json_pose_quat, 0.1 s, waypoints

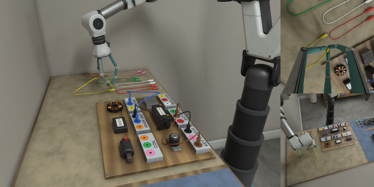R 404 -518 54, -14 4 -99, -24 97 8, 7, tips 0 -8 199, 10 4 199, -7 8 199. Base. Camera 785 384 474, -48 -76 -44, -85 53 0
{"arm": {"position": [0.404, -0.518, 0.054], "rotation": [0.069, 0.124, -0.989, -0.030], "gripper": 0.007, "thumb": [0.000, -0.008, 0.199], "index": [0.010, 0.004, 0.199], "middle": [-0.007, 0.008, 0.199]}, "base": [0.000, 0.000, 0.000]}

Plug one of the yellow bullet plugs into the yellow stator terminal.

{"arm": {"position": [0.408, -0.520, 0.092], "rotation": [0.069, 0.123, -0.990, -0.030], "gripper": 0.003, "thumb": [0.000, 0.005, 0.194], "index": [-0.008, -0.006, 0.192], "middle": [0.009, -0.004, 0.191]}, "base": [0.000, -0.001, 0.000]}
